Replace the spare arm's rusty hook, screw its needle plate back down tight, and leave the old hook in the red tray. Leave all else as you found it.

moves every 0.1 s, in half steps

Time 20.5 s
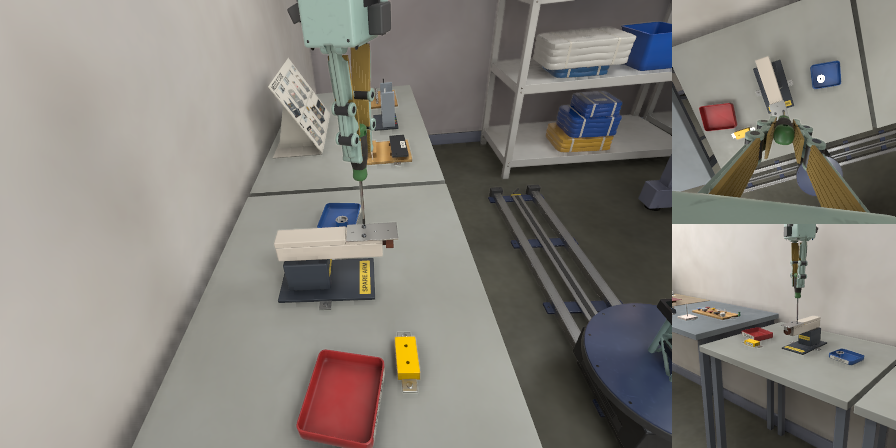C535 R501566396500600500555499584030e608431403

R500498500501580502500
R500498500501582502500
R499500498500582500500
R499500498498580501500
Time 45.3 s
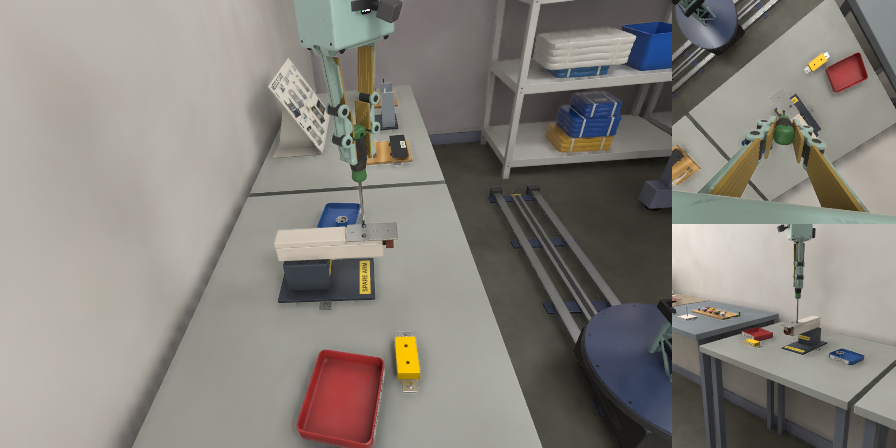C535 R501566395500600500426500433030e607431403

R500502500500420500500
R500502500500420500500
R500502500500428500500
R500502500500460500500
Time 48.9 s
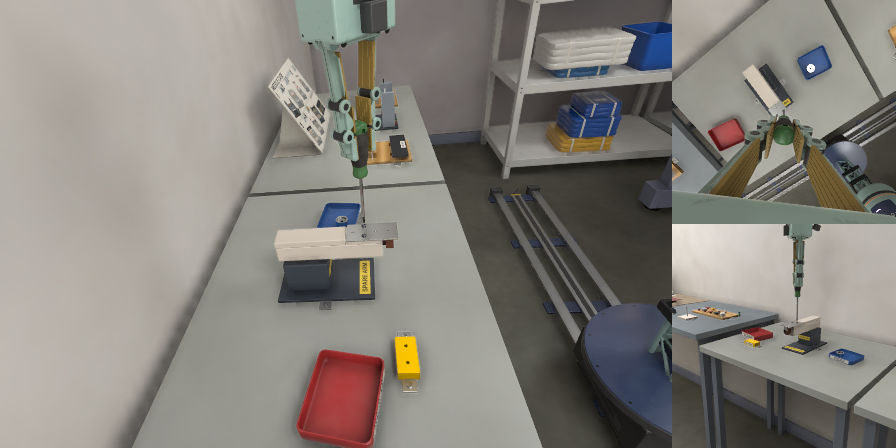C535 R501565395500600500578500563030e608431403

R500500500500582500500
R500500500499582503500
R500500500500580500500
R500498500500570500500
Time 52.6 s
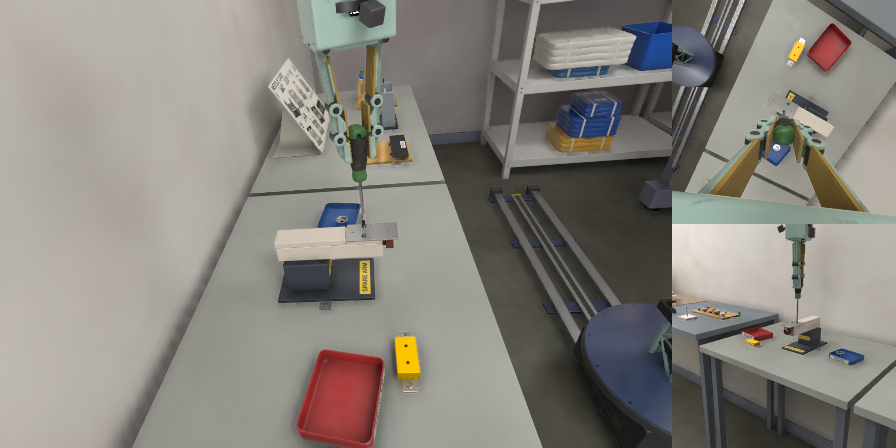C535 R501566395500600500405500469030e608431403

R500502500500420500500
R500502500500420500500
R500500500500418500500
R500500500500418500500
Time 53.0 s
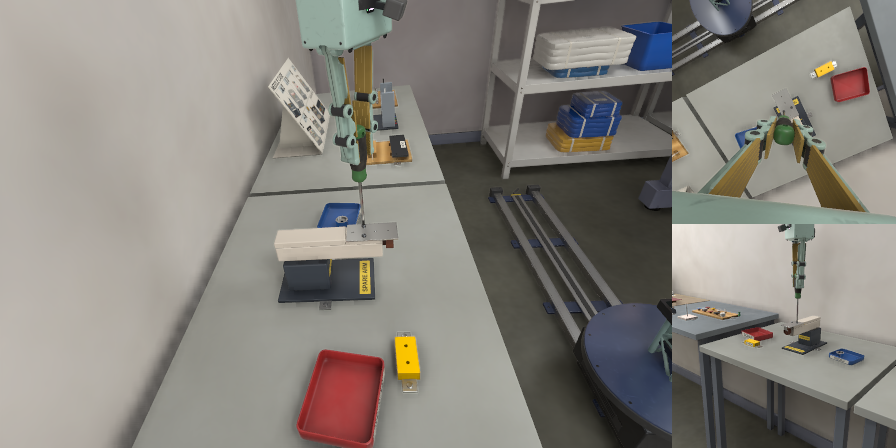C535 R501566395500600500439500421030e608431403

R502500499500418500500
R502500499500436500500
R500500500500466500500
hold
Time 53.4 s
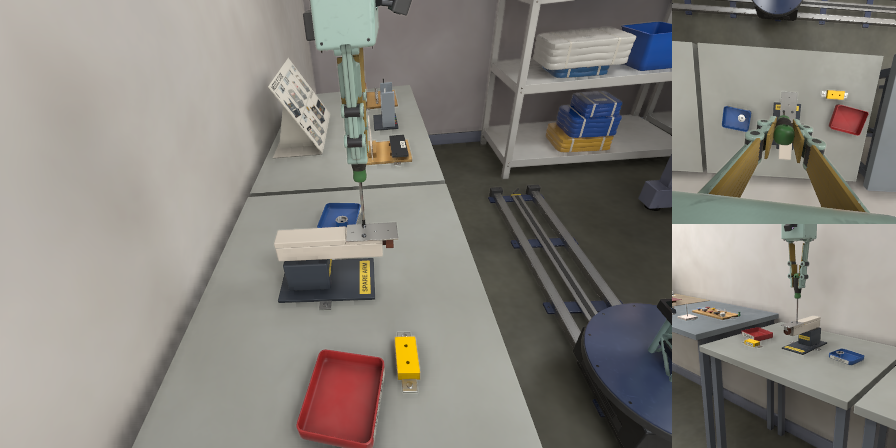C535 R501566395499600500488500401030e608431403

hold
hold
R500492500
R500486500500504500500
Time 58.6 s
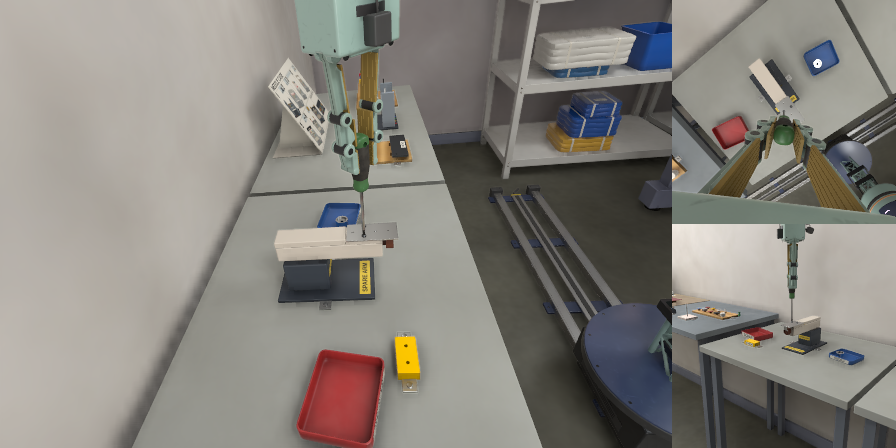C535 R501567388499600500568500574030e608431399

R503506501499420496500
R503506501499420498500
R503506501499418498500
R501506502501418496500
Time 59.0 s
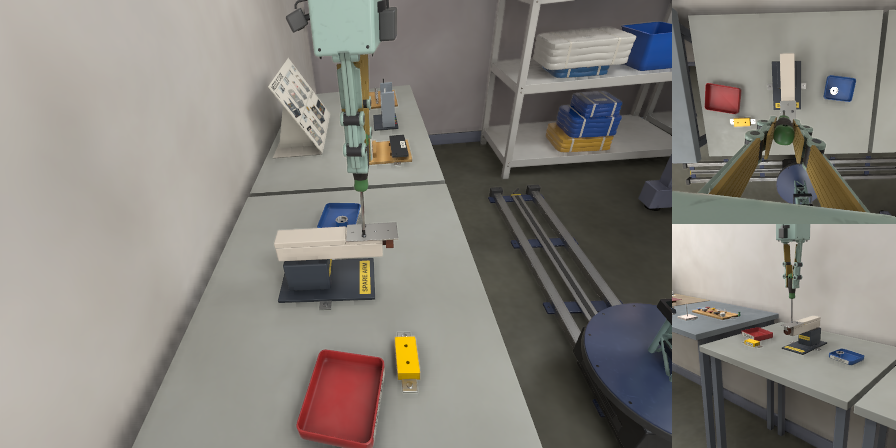C535 R502567388499600500514500599030e608431400

R501506502501418496500
R501506504501420497500
R503506503501420497500
R499506503501418497500
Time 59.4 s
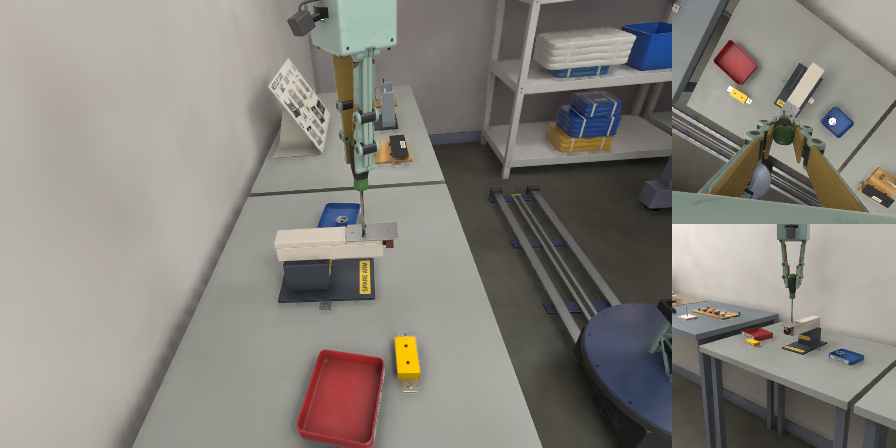C535 R501567389499600499463500593030e608431400

R499506503503418497500
R501506502502418499500
R501506502502418499500
R499506503504418499500
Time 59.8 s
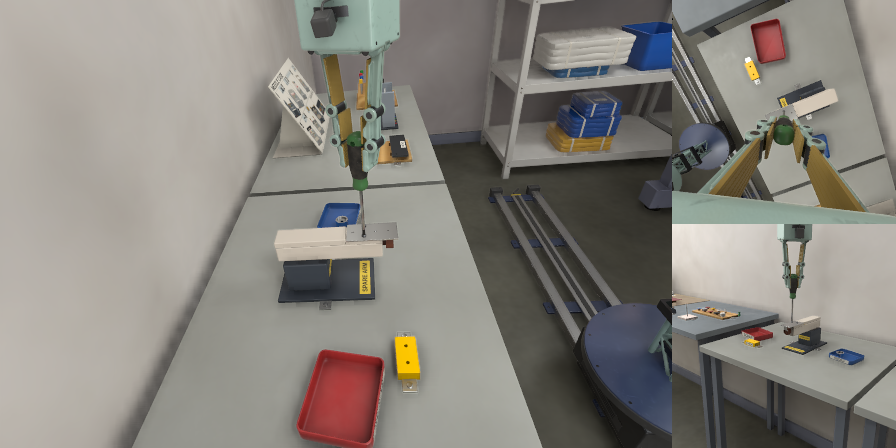C535 R501567389499600499417500555030e608431400

R496506501504418499500
R496506501504418499500
R499506503502416499500
R498506501503416501500
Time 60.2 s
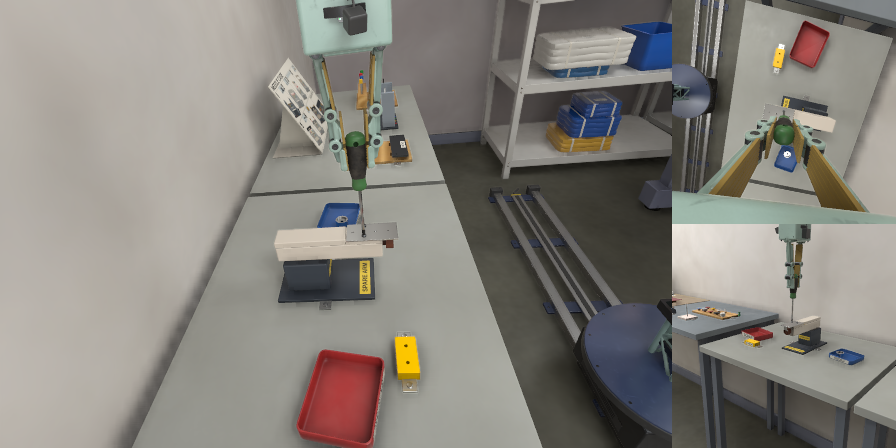C535 R500567389500600499401500489030e606433401

R498506501503416501500
R497506499503416501500
R497506499503414501500
R497504499503414501500
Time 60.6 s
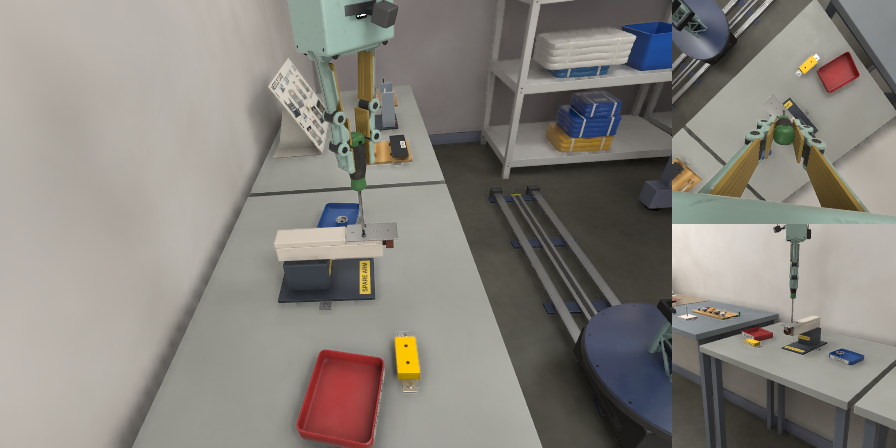C535 R500567389501600499426500433030e606433400

R497504499503416501500
R497504499501416502500
R499504498501416502500
R499504498501438502500
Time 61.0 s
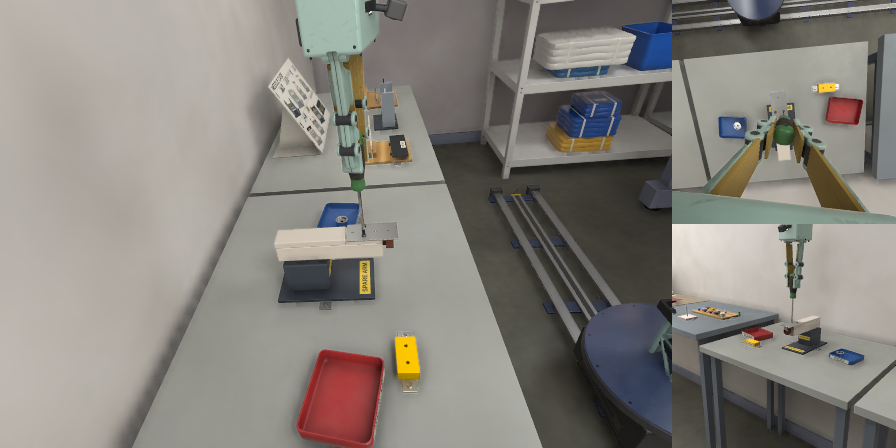C535 R500567389501600499479499402030e606434400

R499504498501472502500
R498504501501492502500
hold
hold
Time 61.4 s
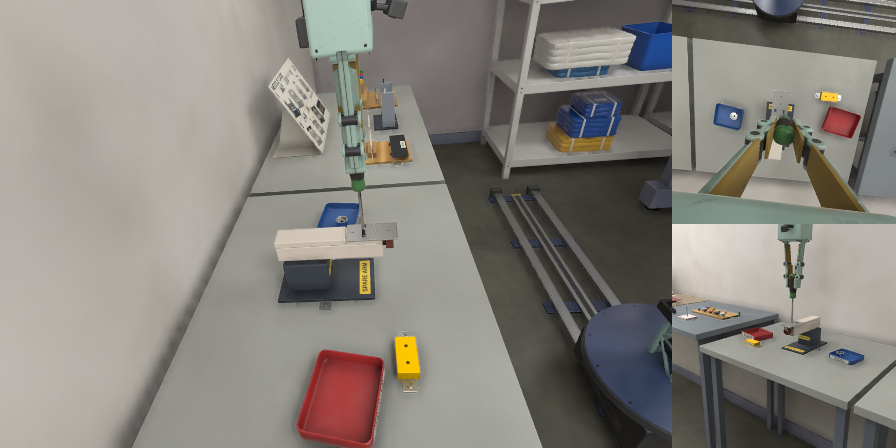C535 R500567389501600500492500400030e606434400

R500500500
R502492499
R502488499501522502500
R500490500501554502500
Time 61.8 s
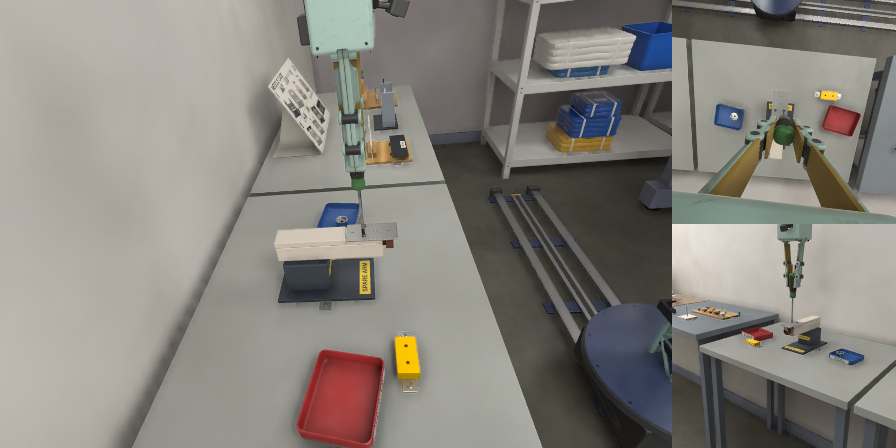C535 R500566388500600500490500401030e607432400

R499498503502574499500
R499500503499580498500
R501500502500582500500
R503498501500580500500
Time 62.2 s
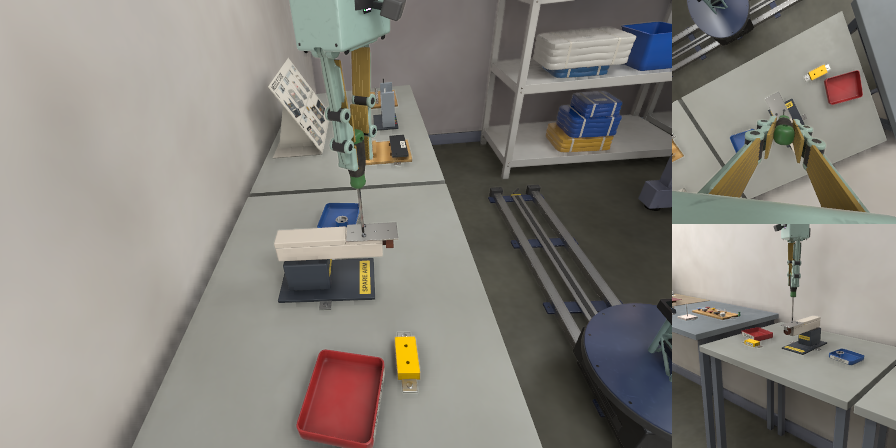C535 R500566389500600500433500426030e607432400

R502498499500580500500
R501498502500582500500
R501500502500582500500
R502500499500580500500
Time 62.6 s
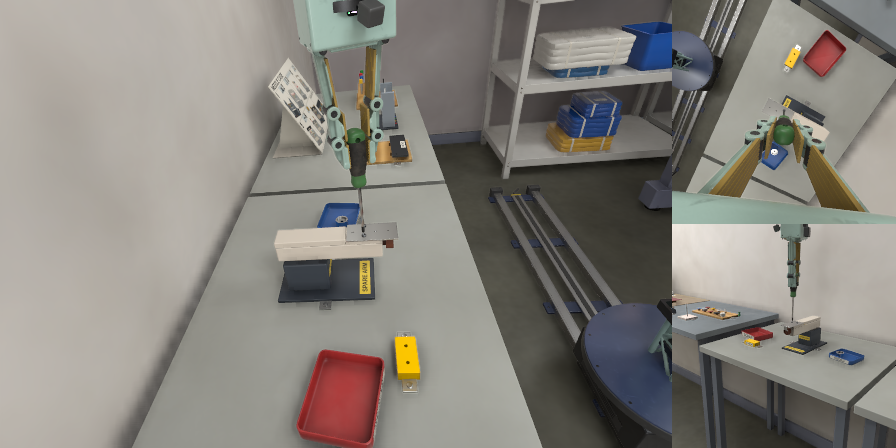C535 R500566389500600500403500478030e607432400

R502500499500580500500
R502500499500582500500
R502500499500582500500
R504500499499580498500
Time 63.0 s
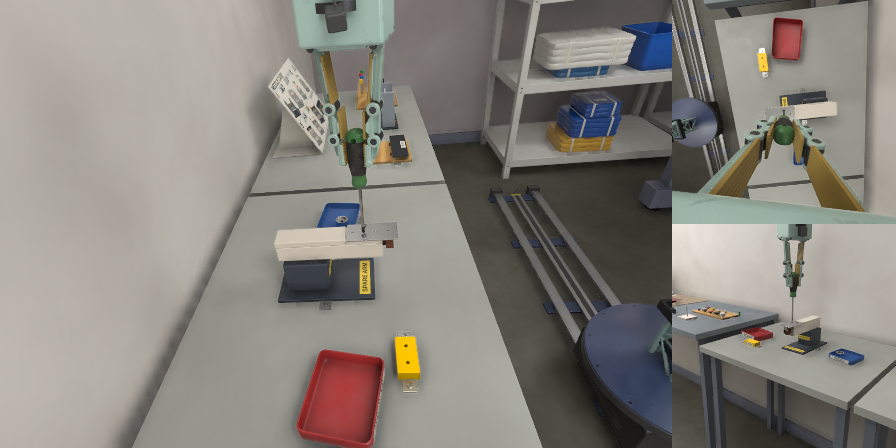C535 R501566389500600500407500537030e608432400

R504500499499580498500
R502500499500580500500
R500500500502582499500
R502498499502582499500
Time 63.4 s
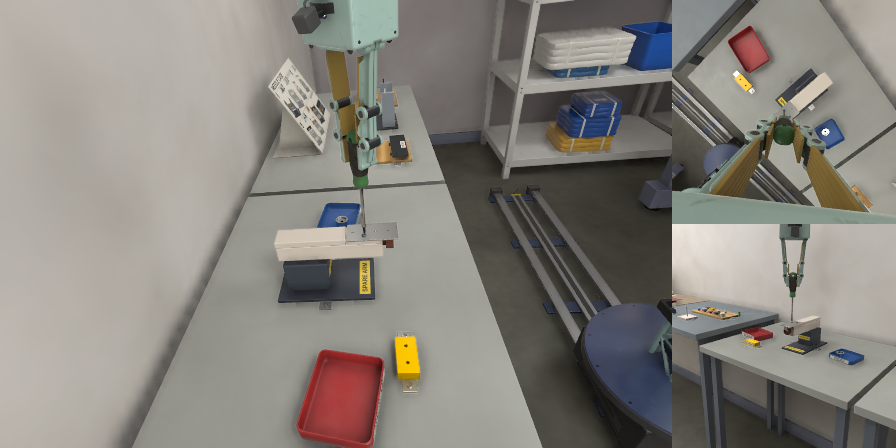C535 R501566389500600500445500584030e608432400

R501500497500582500500
R501498497500580500500
R499500498500580500500
R499500498500582500500
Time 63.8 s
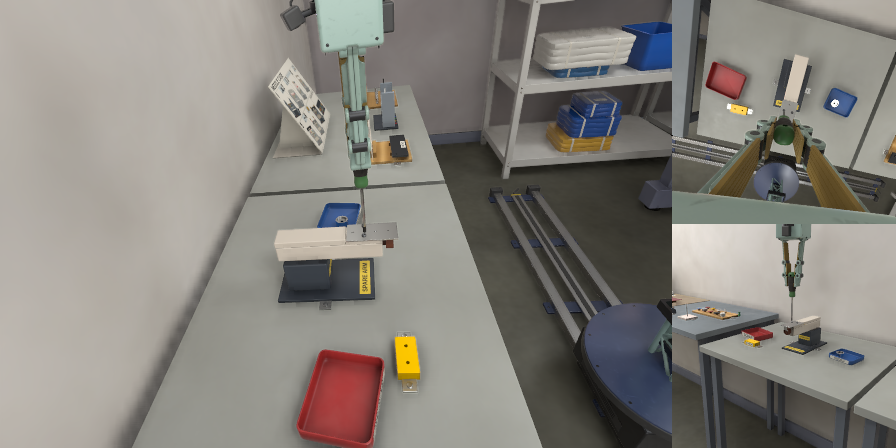C535 R501566389500600500503500600030e608432399

R499500498500582500500
R499498498500580500500
R499500498500582500500
R499500498500582500500
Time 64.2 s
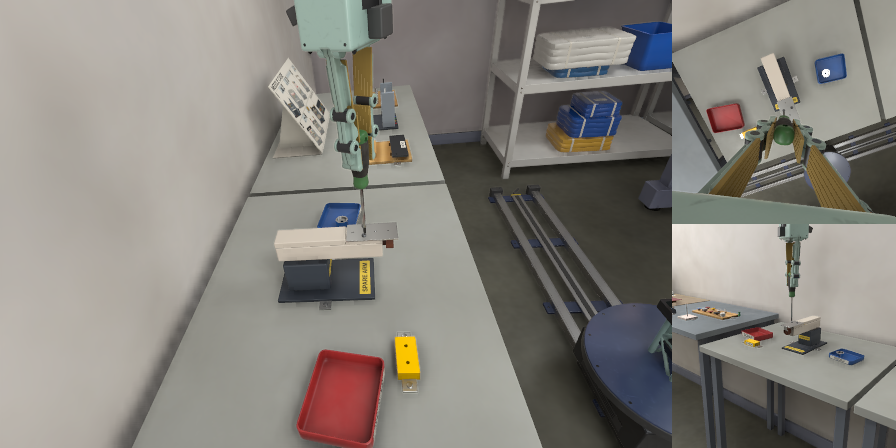C535 R501566388501600500560500580030e608432399

R499500498500580500500
R497498499500580500500
R498498501500582500500
R498500501500582500500
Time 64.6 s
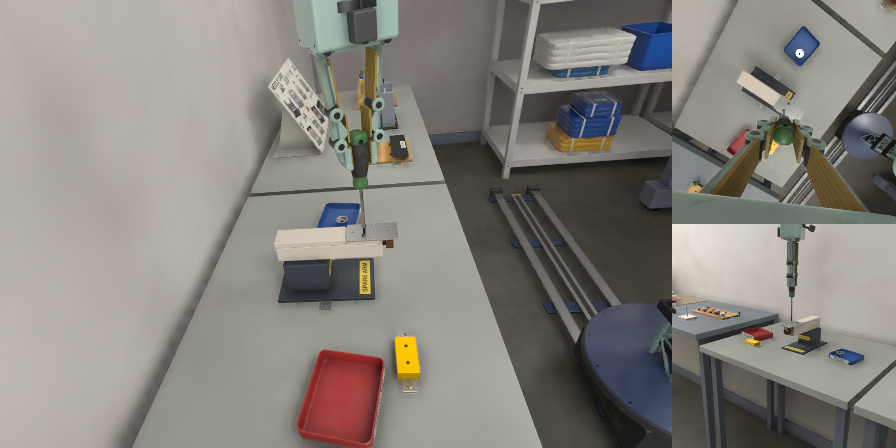C535 R501566388501600500595499531030e607432399

R498500501500578500500
R499506498501554502500
R500512500501520502500
R500512500500476500500
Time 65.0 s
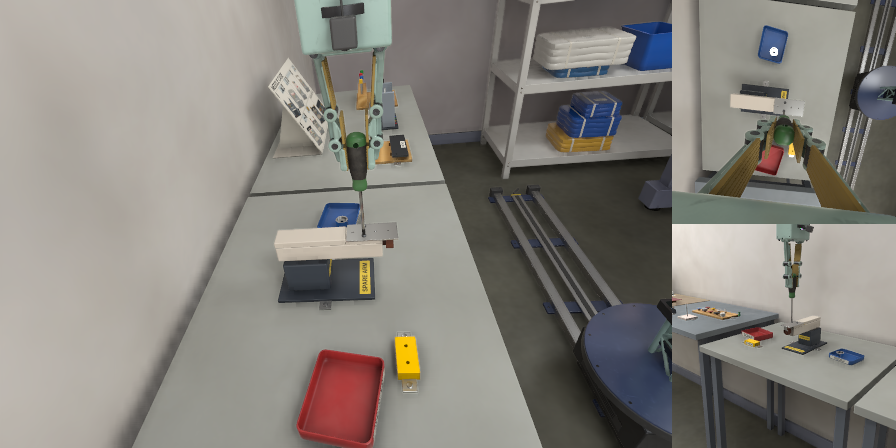C535 R501567388500600500600500492030e607432399

R502504499499440498500
R502504499499422498500
R504504501500418500500
R503504501499418498500
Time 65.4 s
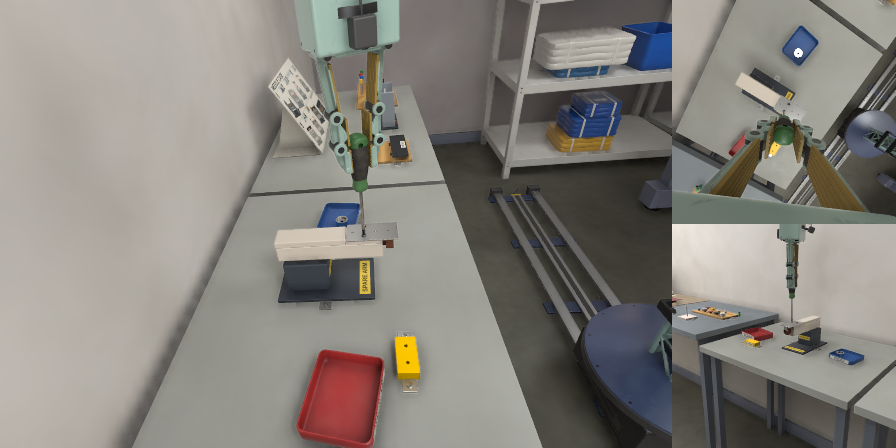C535 R501567388499600500591500542030e607432399

R503504501499418498500
R501504502499416498500
R503504501500416500500
R503504501499418498500
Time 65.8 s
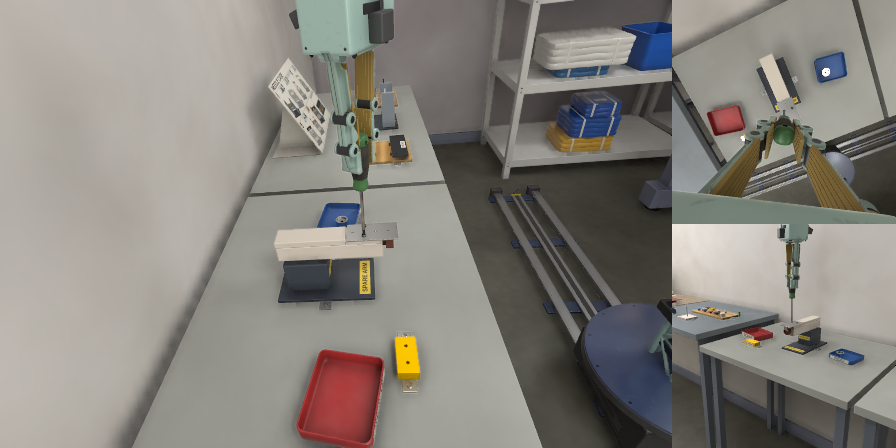C535 R501567388499600500550500587030e608432399

R501504502499418498500
R501504502499418498500
R501504502500418500500
R501504502502418499500
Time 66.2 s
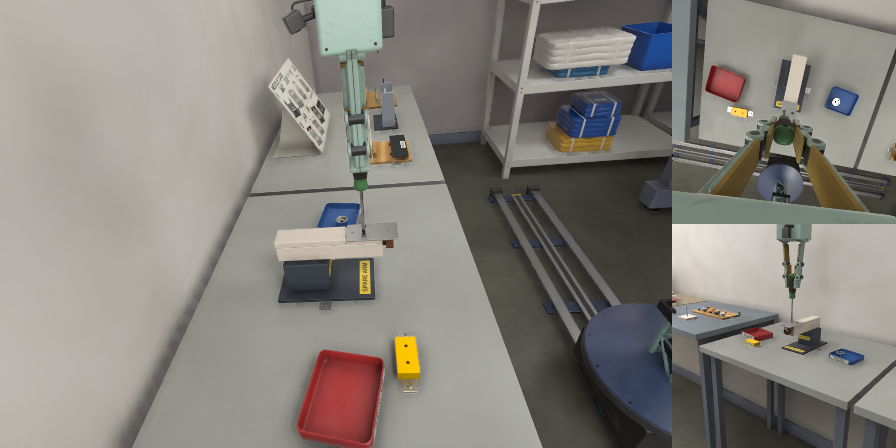C535 R501567389500600499499501600030e608432400

R501504502502416499500
R501504502502418499500
R501504502502418499500
R498504501502418499500
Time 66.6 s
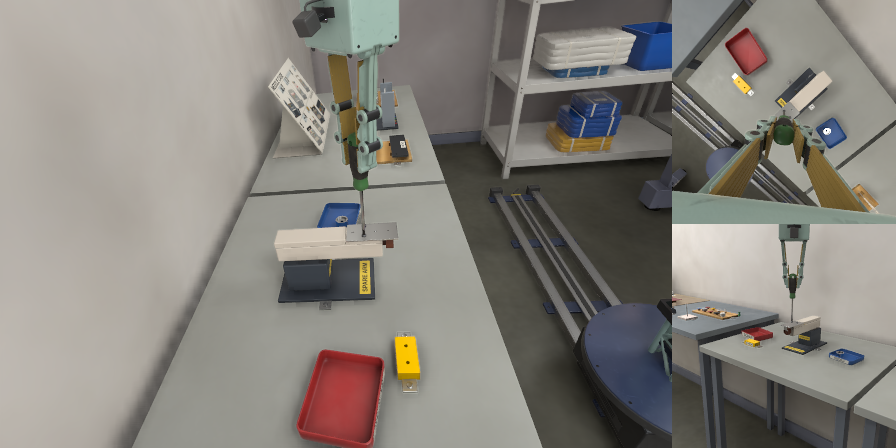C535 R501567389499600499436500577030e608431400

R496504501501416497500
R498504501502416499500
R501504502500418500500
R500504500501418502500
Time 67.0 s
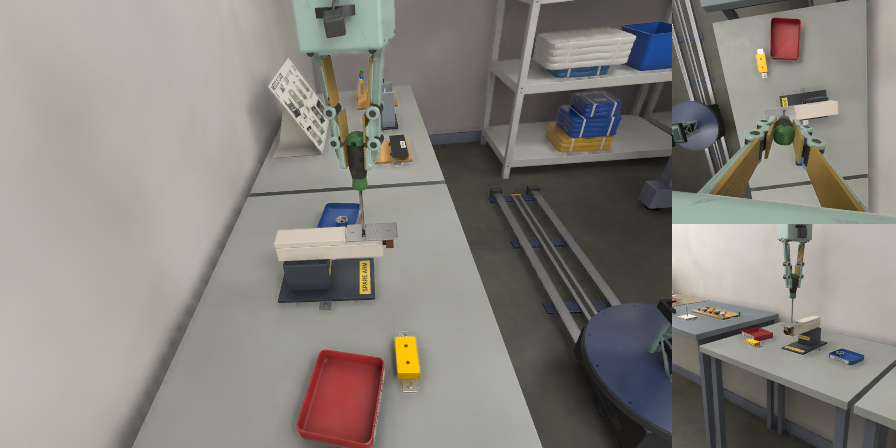C535 R501567389500600499403500526030e607432400

R498504501502418499500
R497504499502418499500
R498504501503418501500
R498504501500418500500
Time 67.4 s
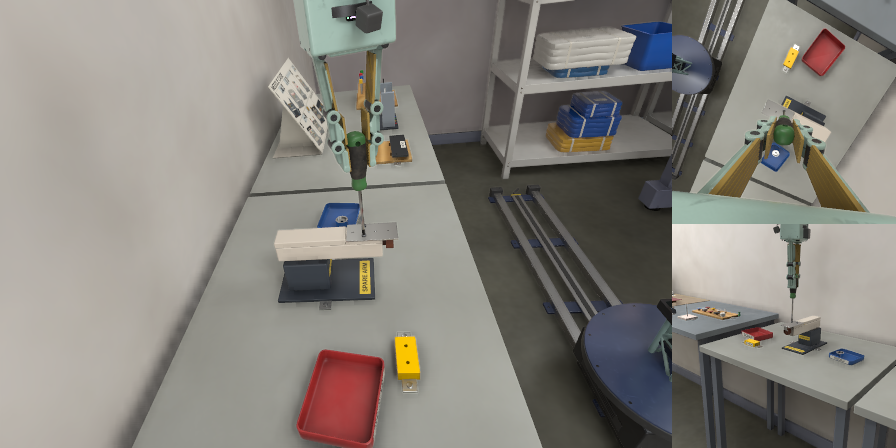C535 R500567389500600500406500466030e607433400

R498504501500418500500
R497504499500418500500
R499504496503418501500
R499504498501418502500
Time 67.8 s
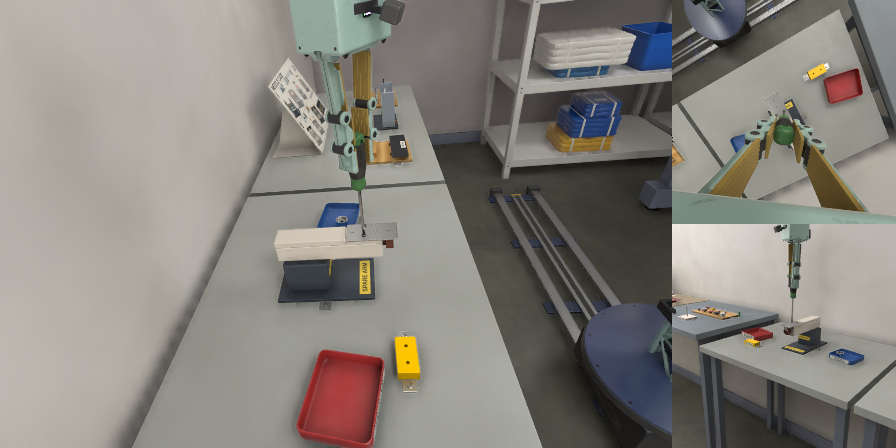C535 R500567389500600500443500418030e606433400

R499504498500418500500
R497504499500424500500
R499504498500452500500
hold
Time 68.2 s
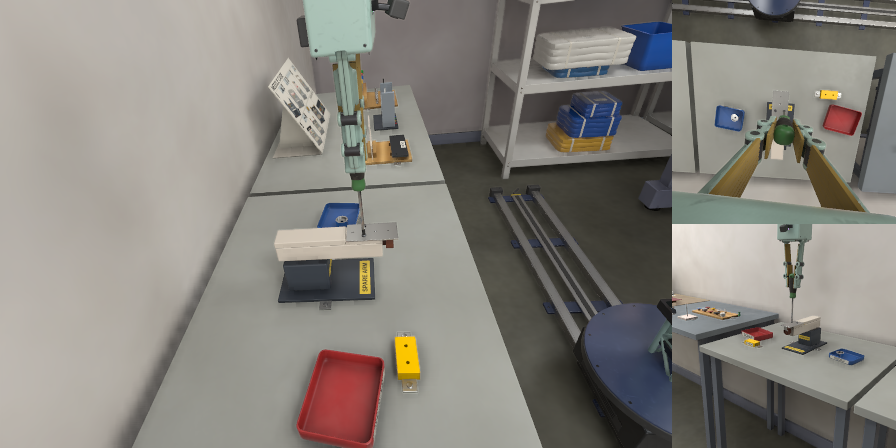C535 R500567388500600500490500401030e606433399

hold
hold
R500496500500500500500
R500490500500506500500
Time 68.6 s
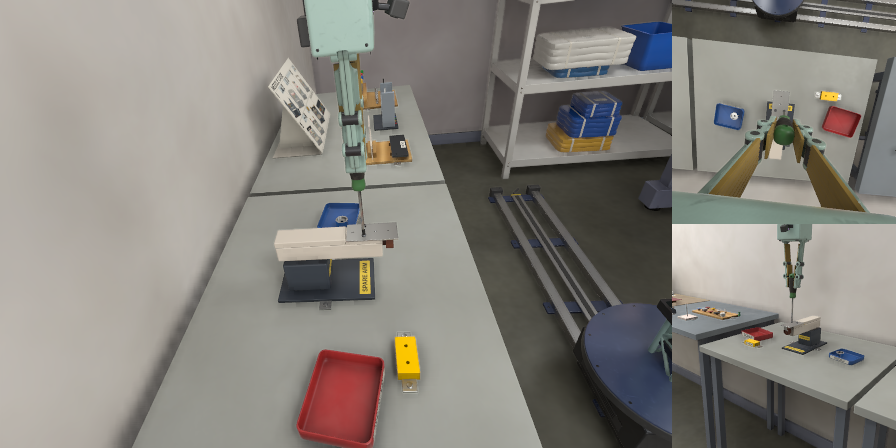C535 R500567389500600500490500400030e607433400

R500488500500534500500
R500492500500564500500
R501498502500578500500
R501500502500582500500
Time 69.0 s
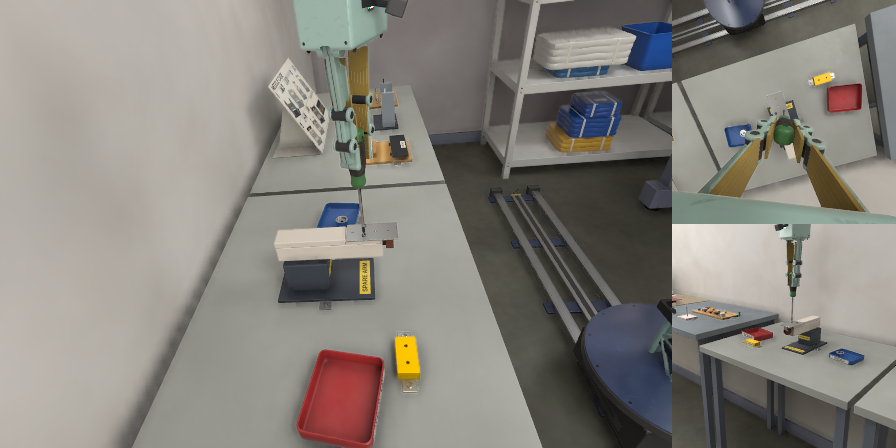C535 R500565389500600500446500416030e607432400

R501500502500580500500
R501500502500580500500
R501498502502580499500
R502498499500580500500
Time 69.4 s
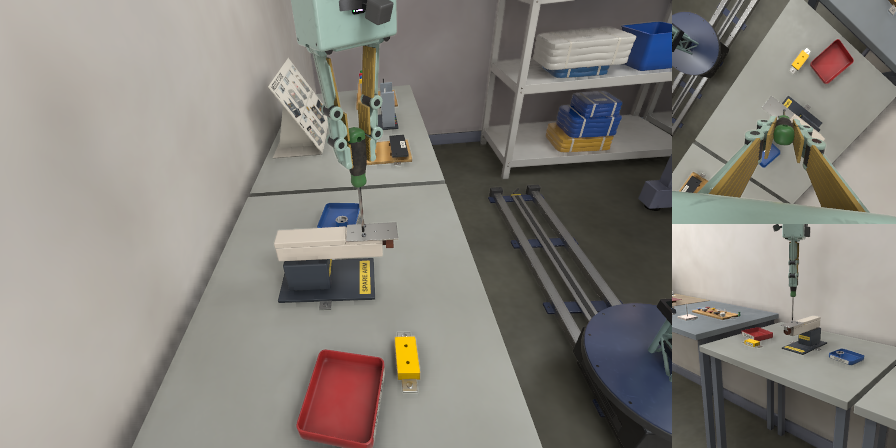C535 R500565389500600500408500462030e607432400

R502500499500582500500
R503500501500582500500
R500500500500580500500
R502500499500580500500
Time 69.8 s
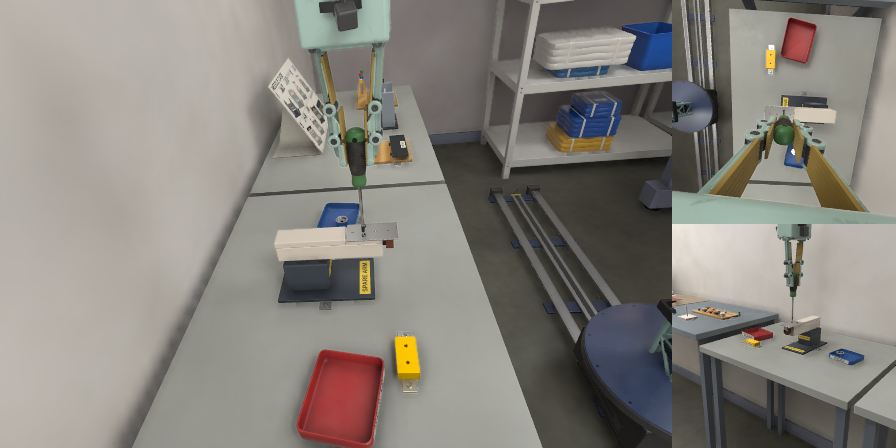C535 R501565389500600500402500522030e608432400

R502500499500582500500
R502500499500582500500
R502500499499580498500
R502500499499580498500
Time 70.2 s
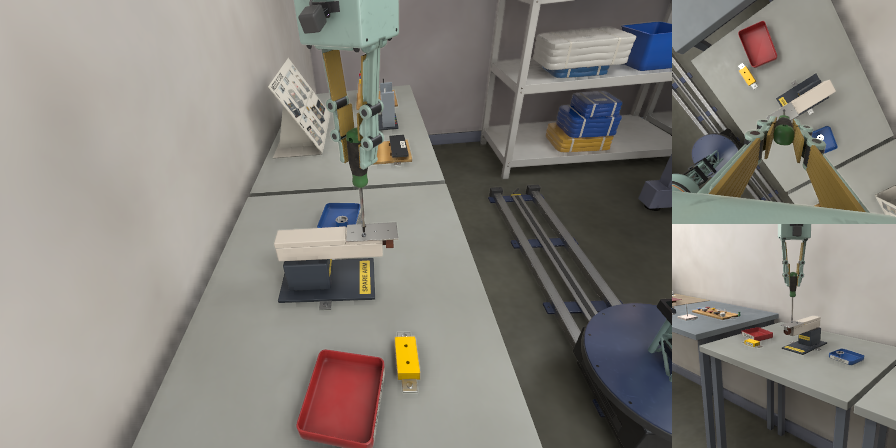C535 R501565389500600500432500574030e608432400

R502500499500582500500
R501498497500582500500
R501498497500580500500
R499500498500580500500
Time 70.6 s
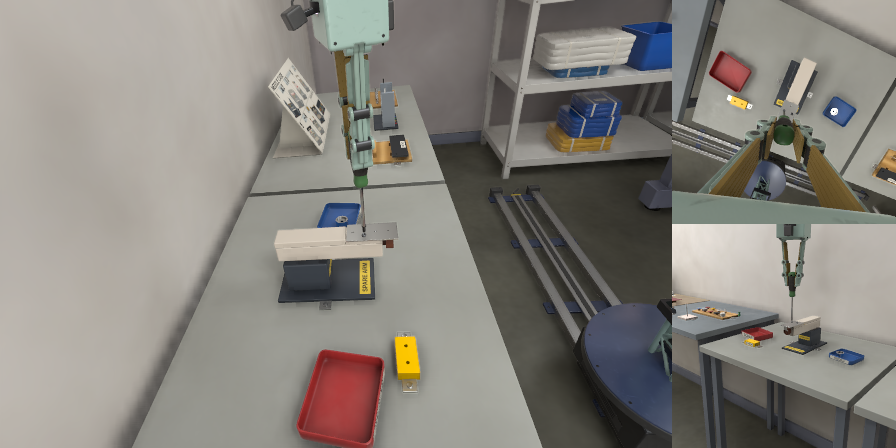C535 R501565389500600500487500599030e608431400

R499500498500582500500
R499500498500582500500
R499500498500580500500
R500500500500580500500
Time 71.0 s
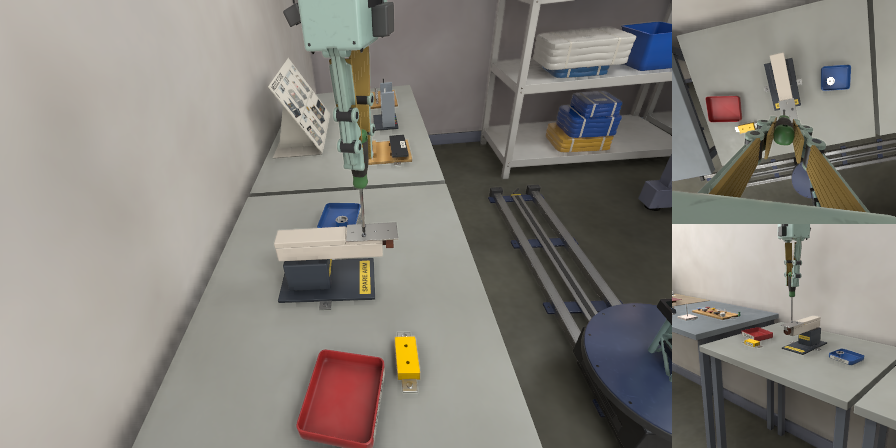C535 R501566388500600500546500589030e608431399

R500498500500582500500
R499498498500582500500
R499500498500582500500
R497500499500582500500
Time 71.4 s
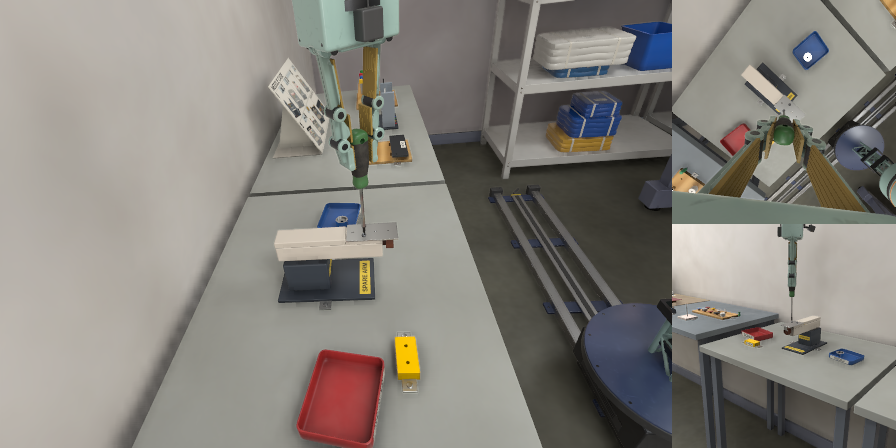C535 R501566388500600500589500546030e608432399

R498500501500580500500
R498498501500580500500
R498502501500570500500
R499508498500542500500
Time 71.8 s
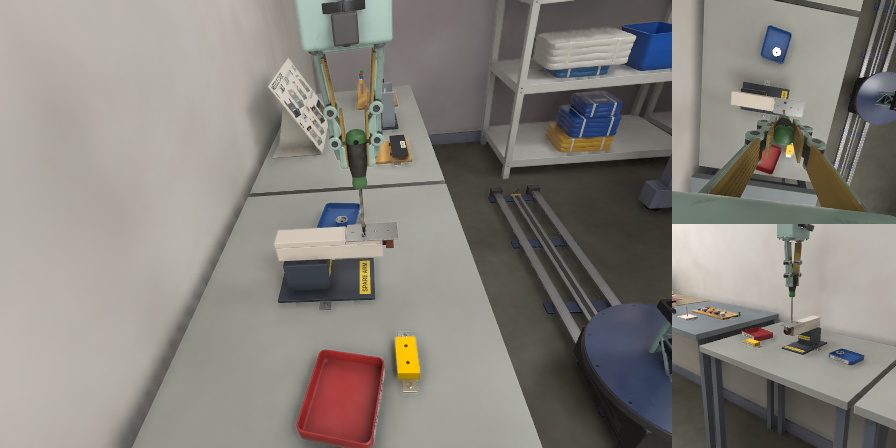C535 R501566388500600500600500493030e607432399

R500514500500504500500
R502508499500460500500
R503504501500430500500
R503504501500420500500
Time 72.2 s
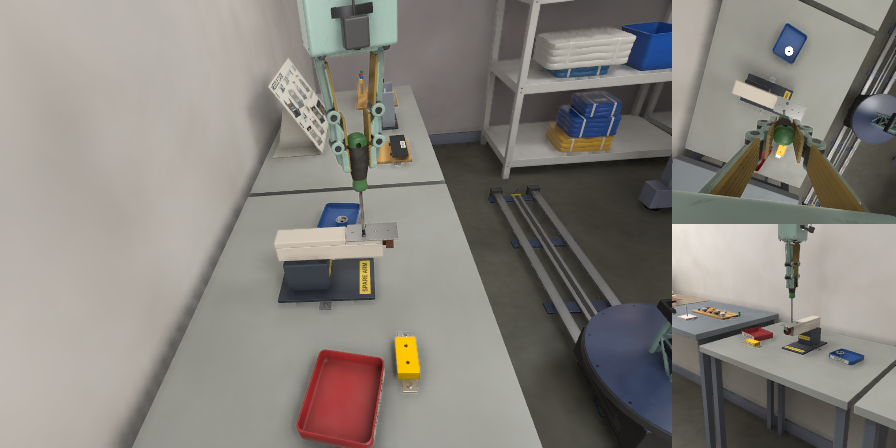C535 R501567388500600500597500526030e607432399

R503504501500418500500
R503504501500416500500
R502504499500416500500
R500504500501418497500
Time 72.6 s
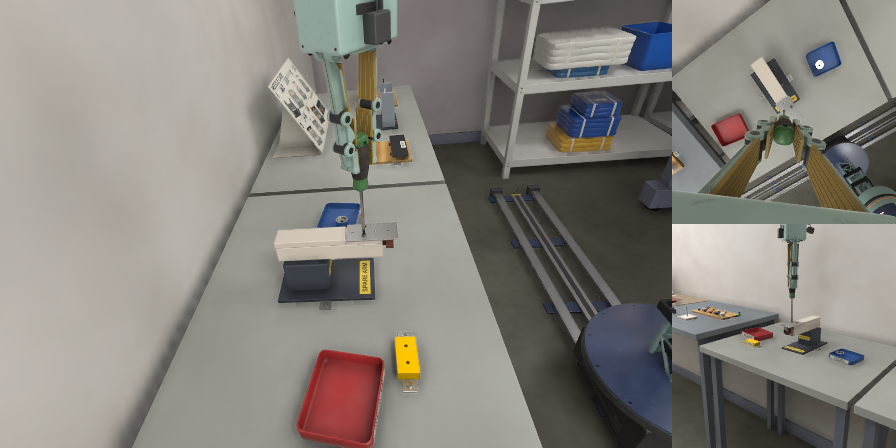C535 R501567388500600500565500576030e608432399

R501504502501418497500
R503504501500416500500
R503504503498416501500
R501504502500418500500
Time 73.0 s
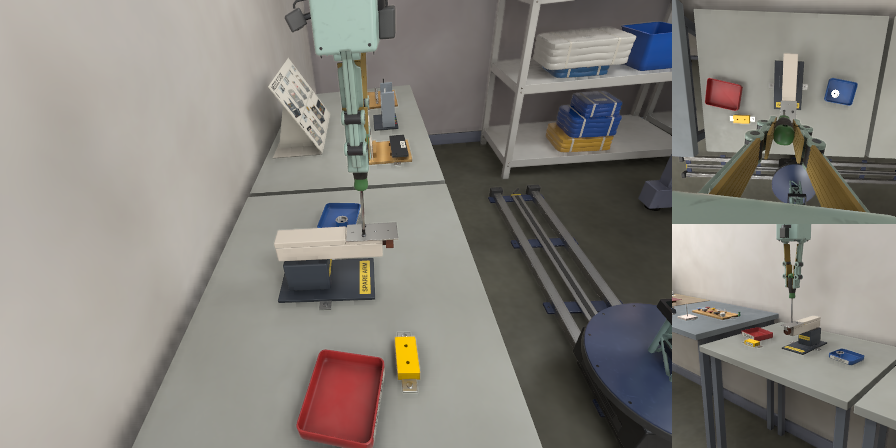C535 R501567389499600499508501600030e608431400

R498504501501418497500
R500504500502418499500
R501504502502418499500
R501504502500418500500
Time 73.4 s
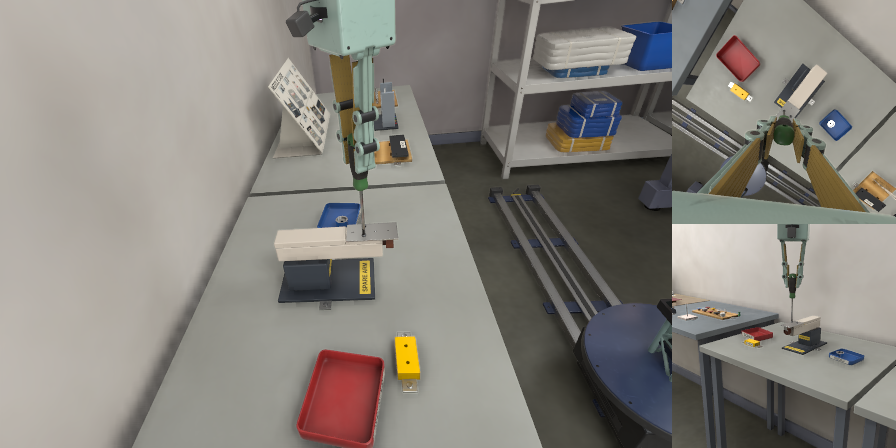C535 R501567389500600500450500586030e607432400

R501504502500418500500
R501504502502418499500
R498504501502418499500
R498504501502418499500
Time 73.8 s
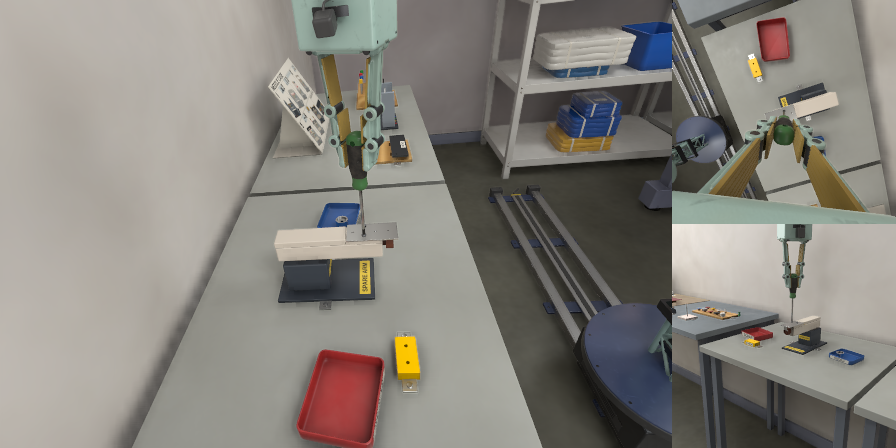C535 R501567389500600499409500542030e607432400

R500504500500418500500
R500504500500418500500
R498504501502418499500
R498504501502416499500
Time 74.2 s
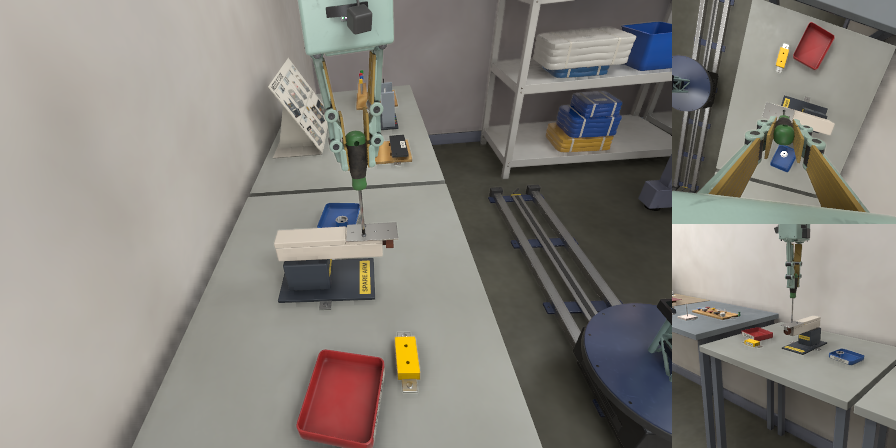C535 R500567389500600499402500483030e607432400

R500504500501416502500
R499504498500418500500
R499504498502418499500
R497502499502418499500
